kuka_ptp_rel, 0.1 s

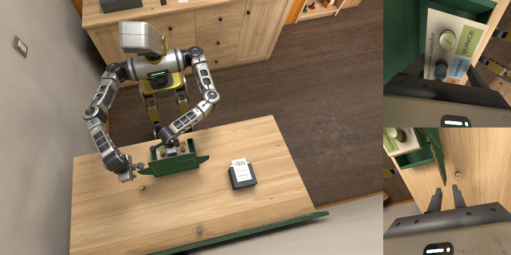R joints 98 23 -81 47 -89 102 -64, 592 -214 186, 0 7 -100, 100 -2 0, 26. L joints 89 5 -83 68 87 -96 -28, 498 -15 103, 0 0 -100, -100 2 0, 95. Torso joints 379. Base. Camera 873 43 1132, -43 6 -90, 23 97 -4

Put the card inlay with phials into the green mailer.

R: PTP_REL {A1 0.03, A2 0.10, A3 0.02, A4 0.28, A5 0.02, A6 0.03, A7 0.18}
L: PTP_REL {A1 -0.99, A2 -0.30, A3 -0.39, A4 -1.02, A5 -0.85, A6 1.20, A7 -0.78}
L: GRIP(84.7)
